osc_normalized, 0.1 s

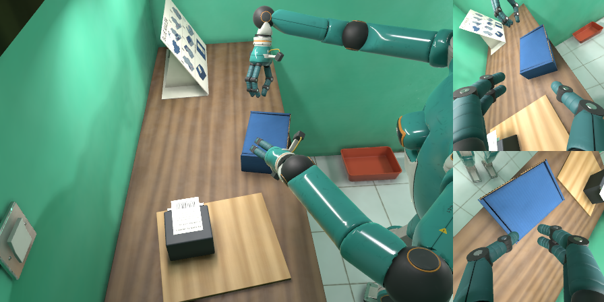R 625 -125 168, -10 49 -87, 35 83 43, 30, tips 0 -24 145, 12 23 146, -12 22 146. L 486 182 195, 44 -70 -57, -84 -8 -54, 75, tips 0 46 145, 12 -46 147, -12 -45 146. Base. Camera 284 903 907, 31 -67 -68, -93 -37 -6

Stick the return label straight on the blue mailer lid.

[0.000, 0.000, 0.000, 0.000, 0.000, 0.000, 0.53, 0.000, 0.000, 0.000, 0.000, 0.000, 0.000, 0.000, 0.000, 0.000, 0.018, 0.017, 0.002, 0.024, 0.046, 0.061, -0.16, 0.000, -0.023, 0.000, 0.000, 0.026, 0.000, 0.000, 0.029, 0.000, 0.000, 0.000, 0.000]
